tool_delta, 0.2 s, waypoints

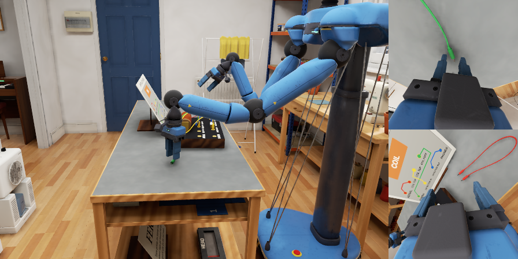R 65 283 1695, -68 72 13, 55 39 74, 94. L -82 453 1071, -3 100 -1, 71 2 -70, 31. Base. Camera 493, 0 31 95, 100 -1 0

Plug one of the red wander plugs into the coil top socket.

R499505530502481523460 L503531477505490495500 B500500500
